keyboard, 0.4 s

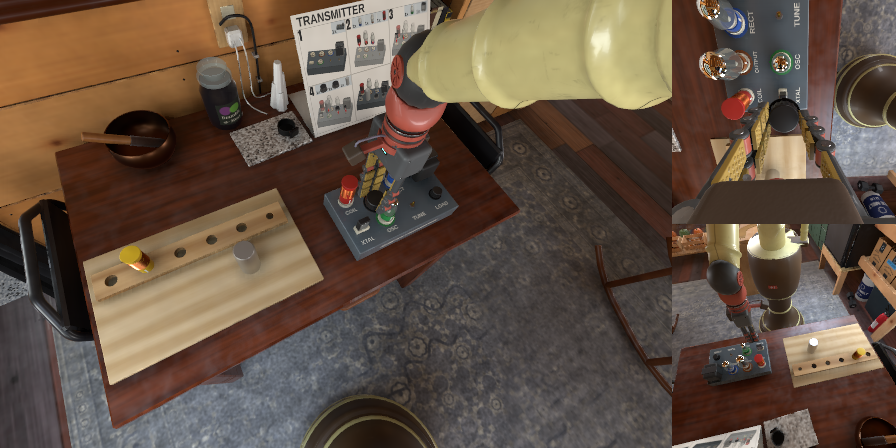R 128 508 317, -1 100 0, 47 0 -88, 37. Camera 707, 9 89 44, 100 -10 0

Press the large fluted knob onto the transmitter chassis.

> d80 f7 w44 x37
